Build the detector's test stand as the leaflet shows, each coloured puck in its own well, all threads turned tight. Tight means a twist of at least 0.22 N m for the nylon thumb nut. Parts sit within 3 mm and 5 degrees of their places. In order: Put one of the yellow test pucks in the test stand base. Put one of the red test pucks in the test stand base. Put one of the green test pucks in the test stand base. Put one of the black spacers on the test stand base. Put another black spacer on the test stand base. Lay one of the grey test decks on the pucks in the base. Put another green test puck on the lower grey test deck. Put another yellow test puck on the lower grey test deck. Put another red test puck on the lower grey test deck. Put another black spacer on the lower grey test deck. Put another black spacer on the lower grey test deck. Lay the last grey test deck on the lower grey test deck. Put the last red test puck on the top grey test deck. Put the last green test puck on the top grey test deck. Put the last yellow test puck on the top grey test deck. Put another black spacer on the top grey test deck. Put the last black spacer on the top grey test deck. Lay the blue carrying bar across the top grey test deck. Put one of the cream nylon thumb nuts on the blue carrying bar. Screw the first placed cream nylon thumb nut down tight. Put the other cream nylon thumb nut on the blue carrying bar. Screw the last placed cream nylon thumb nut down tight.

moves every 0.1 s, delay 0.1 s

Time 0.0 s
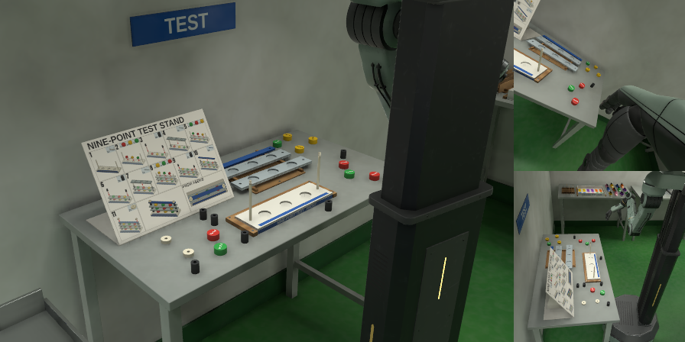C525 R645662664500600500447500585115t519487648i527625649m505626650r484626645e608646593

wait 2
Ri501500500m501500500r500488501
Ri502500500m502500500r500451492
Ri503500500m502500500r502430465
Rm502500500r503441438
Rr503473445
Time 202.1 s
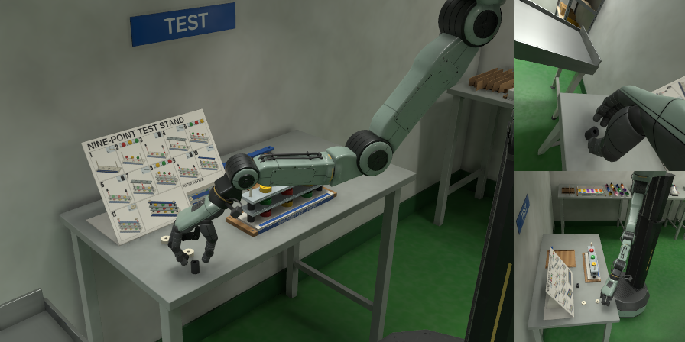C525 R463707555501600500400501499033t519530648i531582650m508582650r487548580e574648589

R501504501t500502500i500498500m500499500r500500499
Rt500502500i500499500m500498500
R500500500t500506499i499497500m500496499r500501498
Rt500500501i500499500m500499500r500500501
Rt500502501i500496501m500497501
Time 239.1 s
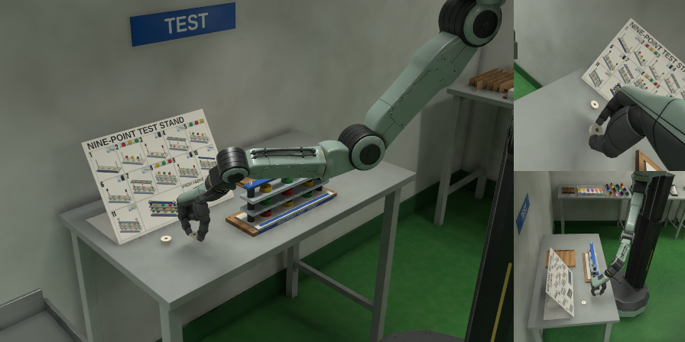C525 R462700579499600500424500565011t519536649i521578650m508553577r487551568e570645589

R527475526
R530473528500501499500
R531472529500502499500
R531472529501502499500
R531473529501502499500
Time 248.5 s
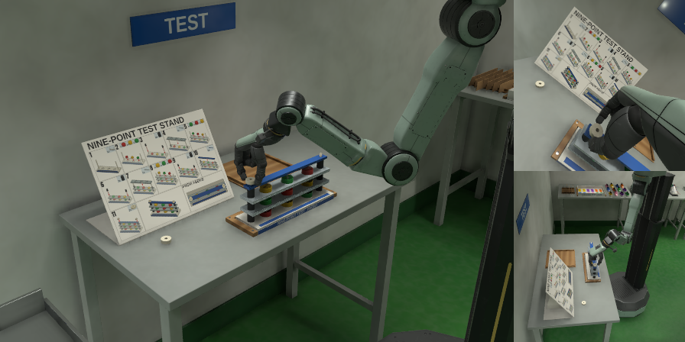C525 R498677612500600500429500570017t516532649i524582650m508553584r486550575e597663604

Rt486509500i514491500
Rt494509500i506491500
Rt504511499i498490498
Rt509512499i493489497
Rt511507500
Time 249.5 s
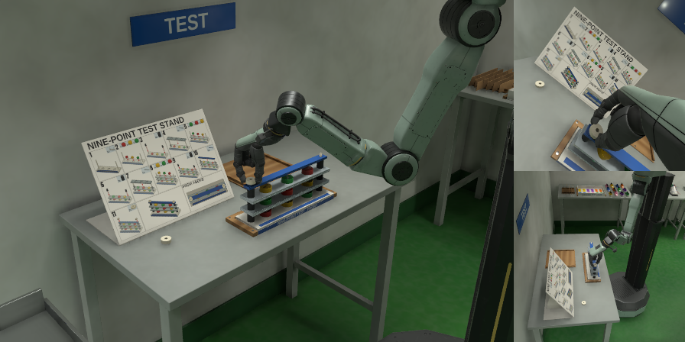C525 R498678612500600500428500570004t507540649i532573650m508553584r486550575e597663604

Rt513509497i493492497
Rt513510497i494491497
Rt512512497i496490497
Rt505500500i496501500
Rt503498500i498503500
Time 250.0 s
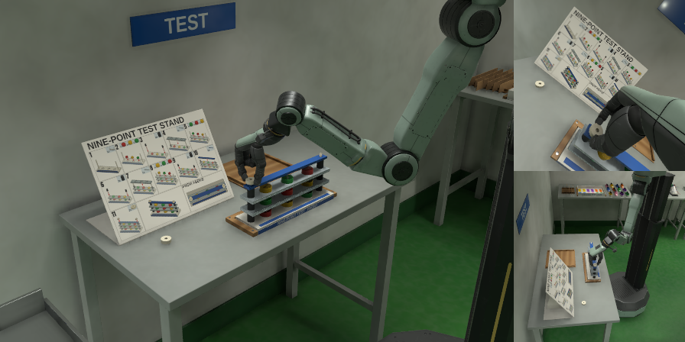C525 R498678612500600500429500570011t518535650i522578650m508553584r486550575e597663604

Rt501496499i499505499
Rt498497499i503503499
Rt491500500i509500500
Rt485505500i515495501
Rt484509500i515492500
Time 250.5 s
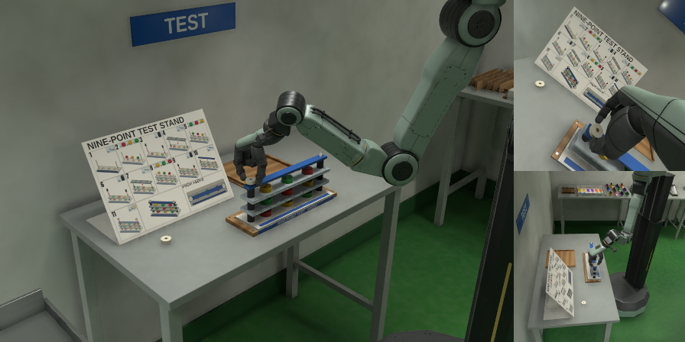C525 R498677612500600500429500570017t513532649i527582650m508553584r486550575e597663604

Rt491509500i509492500
Rt500510500i501491499
Rt508512499i495489498
Rt509512499i493488497
Rt510507500i495492498
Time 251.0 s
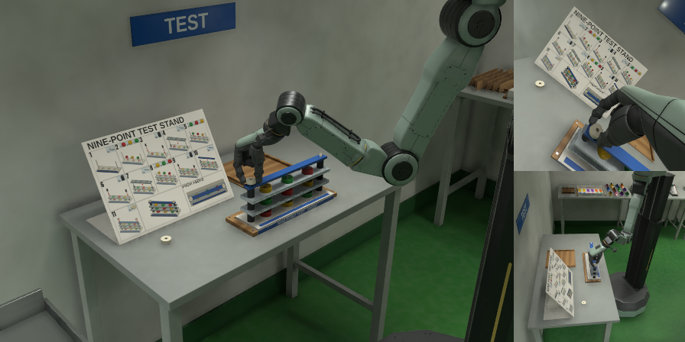C525 R498677612500600500429500570000t503543649i537571650m508553584r486550575e597663604

Rt510506499i495493497
Rt511506499i494493497
Rt512506498i493494497
R500500500t513507498i493493497
Rt514509497i493492496
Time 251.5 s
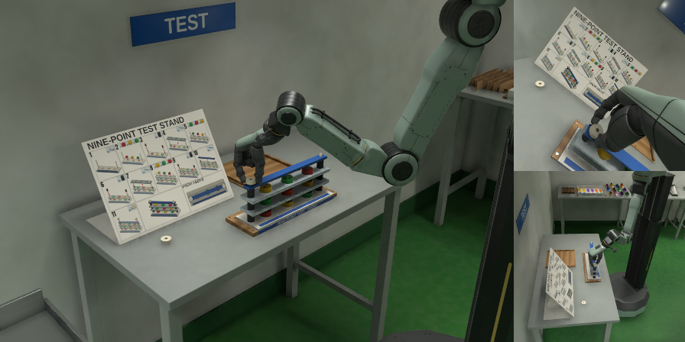C525 R498678612500600500428500570006t507539649i531574651m508553584r486550575e597663604

Rt514510497i494491497
Rt512512497i494490497
Rt510513497
Rt504500499i497501499
Rt501497499i499504500
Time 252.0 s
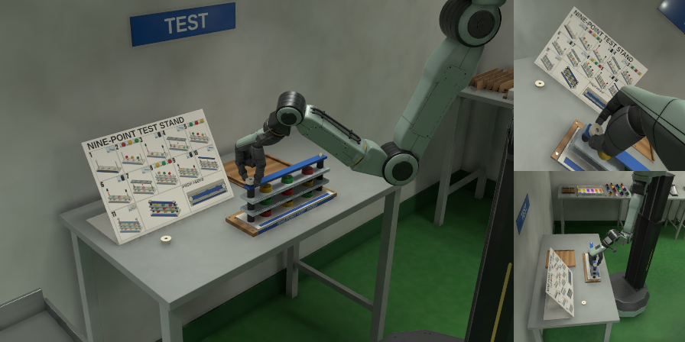C525 R498678612500600500429500570012t519535650i521578650m508553584r486550575e597663604

Rt499497499i501504500
Rt494499500i507502500
Rt487503500i513498500
Rt483507500i515493500
Rt487509500i511491500
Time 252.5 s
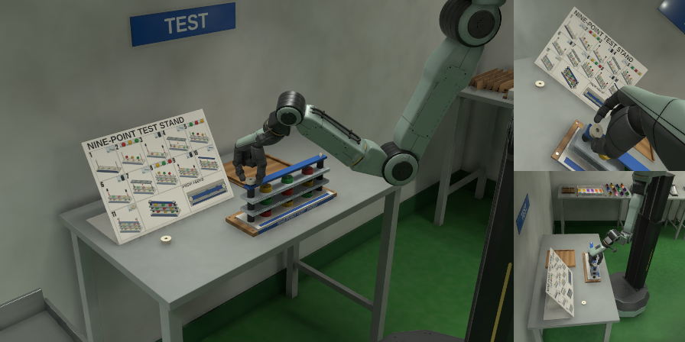C525 R498678612500600500429500570014t510533649i531581650m508553584r486550575e597663604

Rt496509500i504491499
Rt505511499i497490498
Rt509512499i494489497
Rt511507500i495492498
Ri496493498
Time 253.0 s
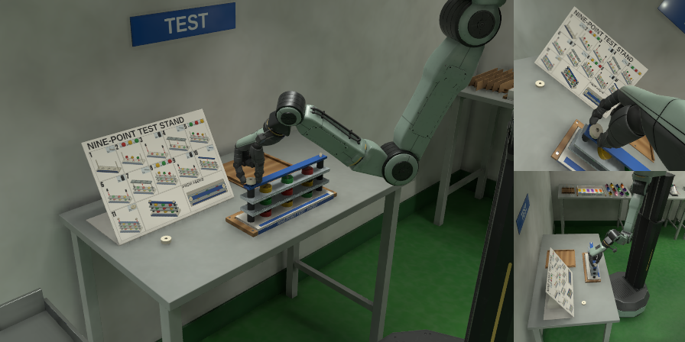C525 R498678612500600500429500570000t503543649i535570650m508553584r486550575e597663604

Rt511506499i495494498
Rt511507498i494494497
Rt512507498i493494497
Rt513508498i493493497
Rt513509497i493492497
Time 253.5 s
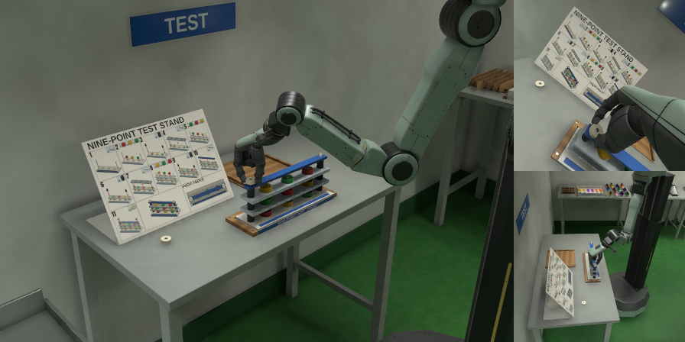C525 R498678612500600500429500570007t511538649i529575650m508553584r486550575e597663604

Rt512510497i494491497
Rt510512496i496490497
Rt504500500i497502500
Rt502497499i498504500
Rt501496500i499505500
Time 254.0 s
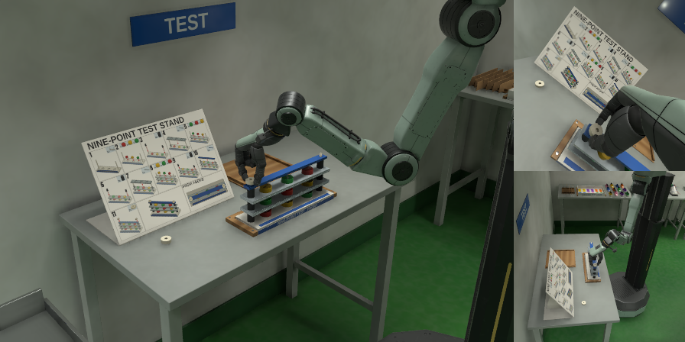C525 R498678612500600500428500570013t519534649i521579650m508553584r486550575e597663604

R500500500t497497500i504503500
Rt490501500i511500500
Rt484506500i515495500
Rt484509500i514492500
Rt492509500i507491500
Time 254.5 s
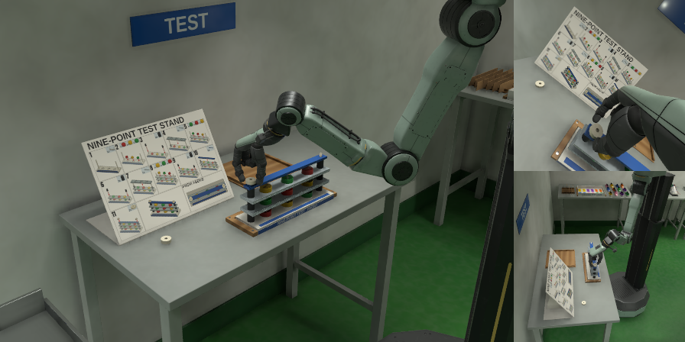C525 R498678612500600500429500570012t506535649i534579650m508553584r486550575e597663604

Rt502510499i500490498
Rt509512499i495489497
Rt510511499i494490497
Rt510506500i495493498
Rt510506499i494494498
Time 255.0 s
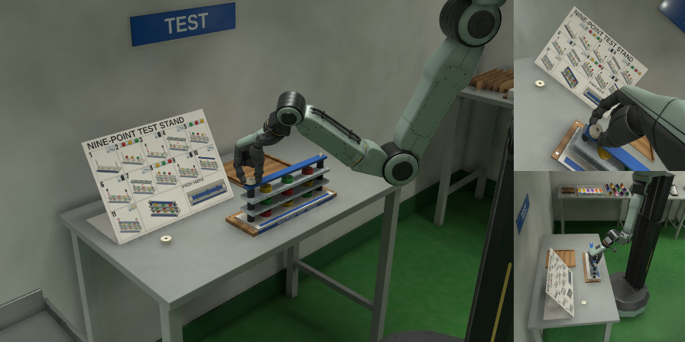C525 R498678612500600500429500570000t504544649i536570650m508553584r486550575e597663604

Rt511505499
Rt512506498i493494497
Rt513507498i493493497
Rt514509497i493493497
Rt513510497i494491497
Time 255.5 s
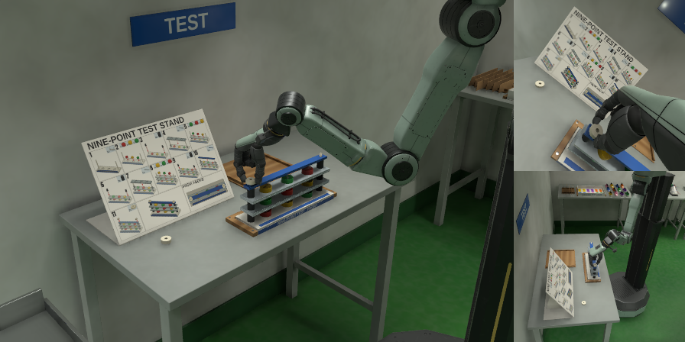C525 R498678612500600500428500570008t510537649i528575650m508553584r486550575e597663604

Rt512511497i495490497
hold
Rt504499500i498503500
Rt501496500i499505500
Rt499497500i502504500
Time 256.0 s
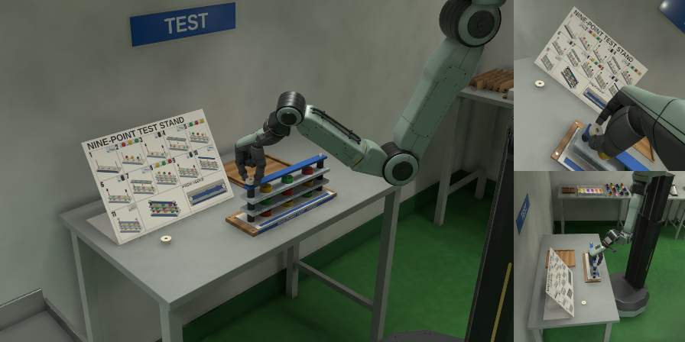C525 R498678612500600500429500570014t520533649i521580650m508553584r486550575e597663604

Rt492499500i507501500
Rt486504500i514497500
Rt483508499i515493499
Rt489509499i511492499
Rt498510499i502491499
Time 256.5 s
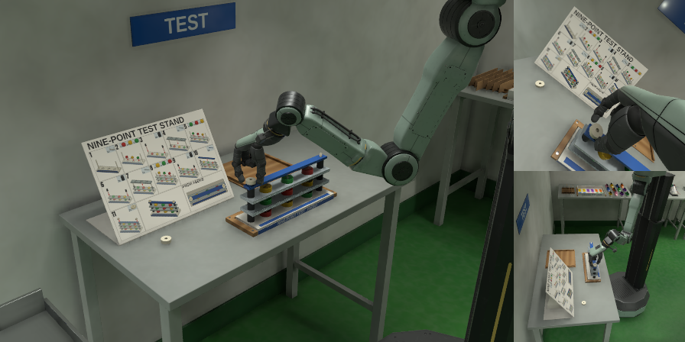C525 R498678612500600500429500570009t503537649i537577650m508553584r486550575e597663604

Rt506511500i496489499
Rt509511499i493488497
Rt510507500i495492498
Rt510507499i495493497
Rt511506499i495493497
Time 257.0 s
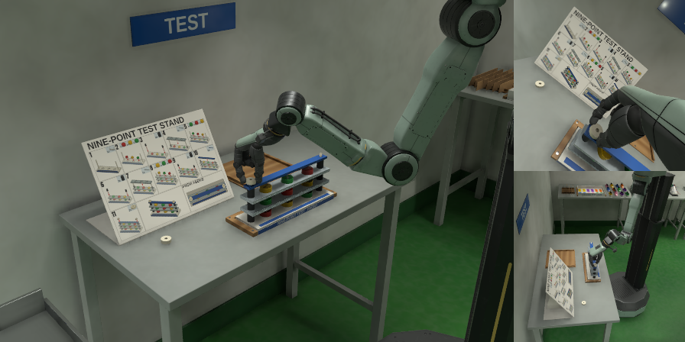C525 R498678612500600500429500570001t504542649i535571650m508553584r486550575e597663604

Rt512506498i493494497
Rt513507498i493493497
Rt514508498i493493497
Rt514510498i494491497
Rt513511497i494490497
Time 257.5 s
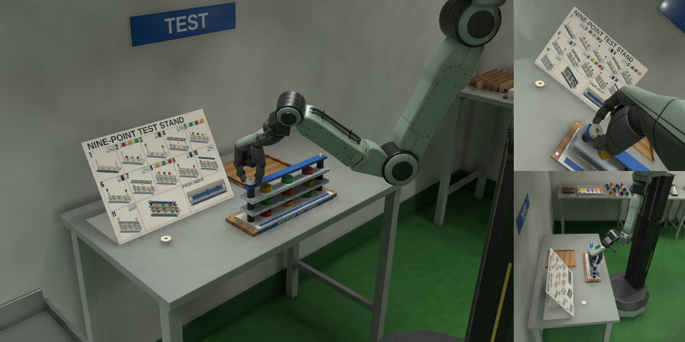C525 R498678612500600500429500570010t513536649i526577650m508553584r486550575e597663604

Rt511512497
Rt504500499i497501499
Rt501497499i499504499
Rt500496500i500504500
Rt495498500i505502500
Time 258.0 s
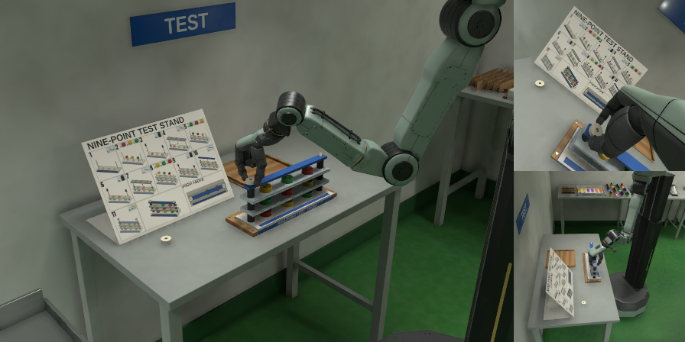C525 R498678612500600500429500570015t519533649i521581650m508553584r486550575e597663604

R500500500t488502500i511498500
Rt484507500i516494500
Rt486509500i514492500
Rt494509500i506492500
Rt503511499i497490499
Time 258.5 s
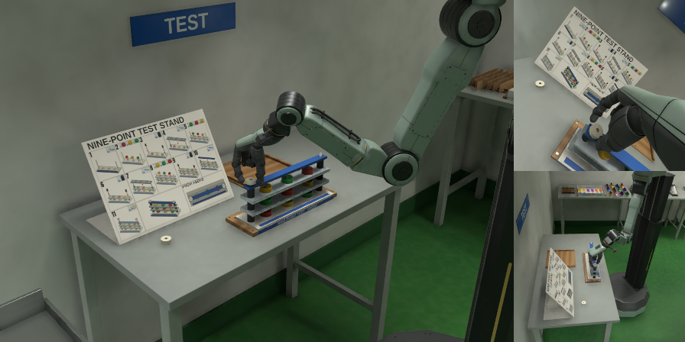C525 R498678612500600500429500570007t501538650i539575650m508553584r486550575e597663604

Rt509512499i493488498
Rt511508500i495492498
Ri495493498
Rt511506499i495494497
Rt511507498i494494497
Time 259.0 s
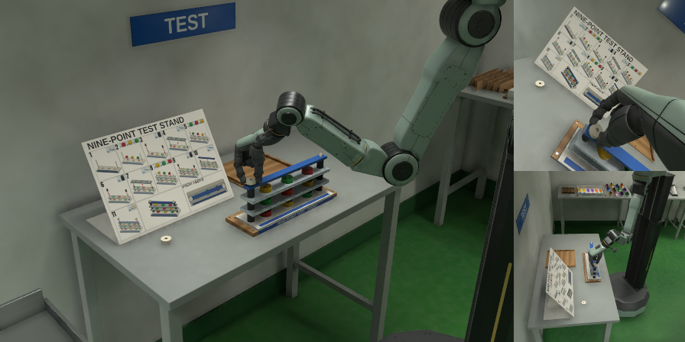C525 R498678612500600500429500570002t505541650i534572651m508553584r486550575e597663604

Rt512507497i494493496
R500500500t512508497i493493497
Rt513509497i493492497
Rt512510497i494491497
Rt511511497i496490497
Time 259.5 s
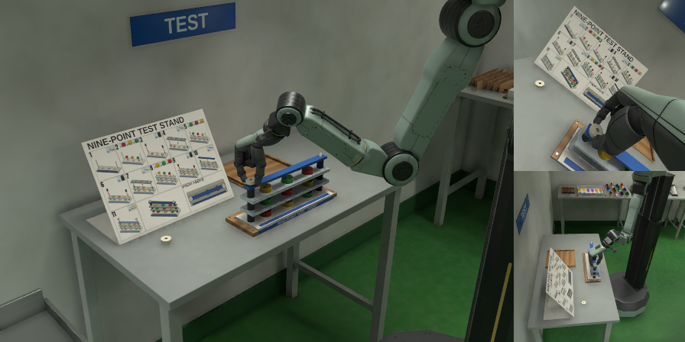C525 R498678612500600500429500570010t515536649i524577650m508553584r486550575e597663604

Rt504500500i496501500
Rt503498500i498504500
Rt501496500i499505500
Rt498497500i502504500
Rt491500500i509501500
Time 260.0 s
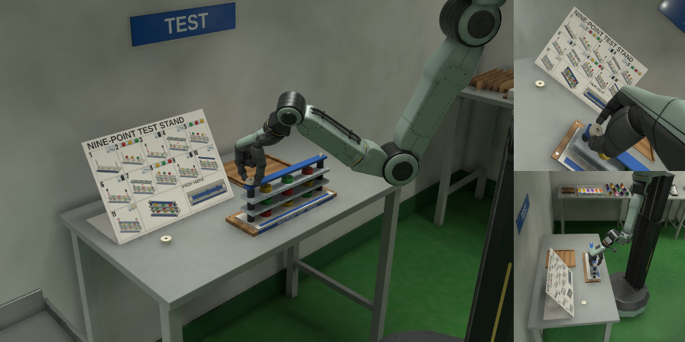C525 R498678612500600500429500570016t519533649i521581650m508553584r486550575e597663604

Rt485505500i515496500
Rt484509500i515492500
Rt490509499i509491499
Rt500510499i501490499
Rt507511499i495489498
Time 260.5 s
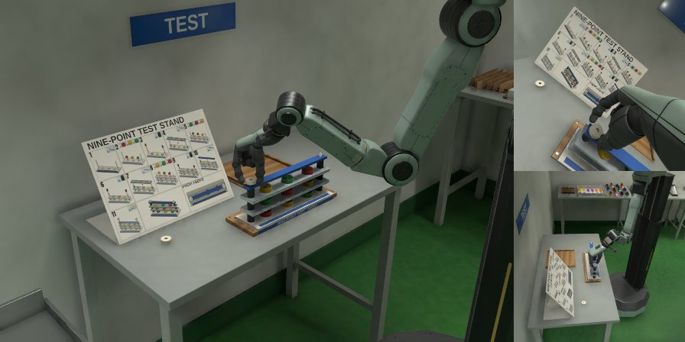C525 R498678612500600500429500570004t501540649i539574650m508553584r486550575e597663604

Rt510511499i494489497
Rt510506500i495493498
Rt510506500i495494498
Rt511506499i494494497
Rt512506498i493494497
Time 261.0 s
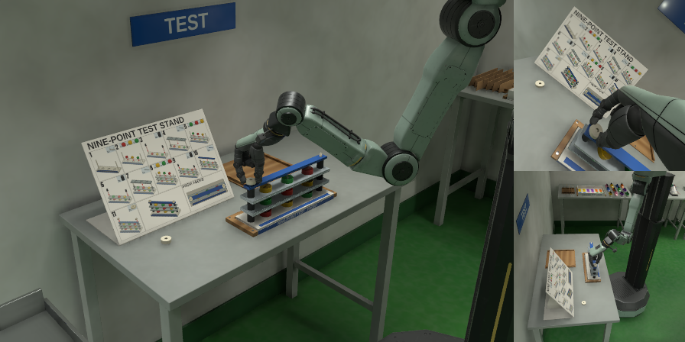C525 R498678612500600500429500570001t505542649i534571650m508553584r486550575e597663604

Rt513507498i493493497
Rt514508497i493492497
Rt513510497i494491497
Rt512511497i495491497
Rt510512497i497490497
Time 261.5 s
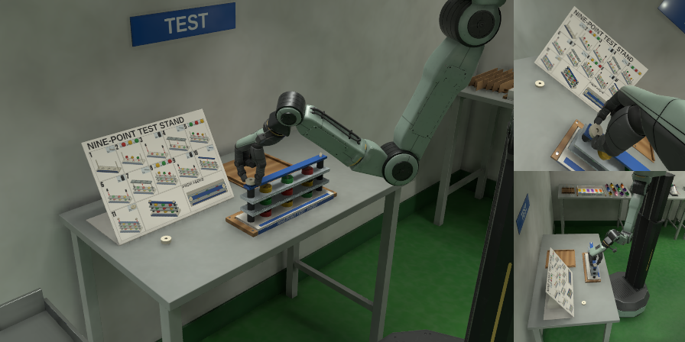C525 R498678612500600500429500570011t514536649i524577650m508553584r486550575e597663604

Rt504499500i497502500
Rt503497500i499505500
Rt501497500i501504500
Rt494499500i506502500
Rt486503500i512497500
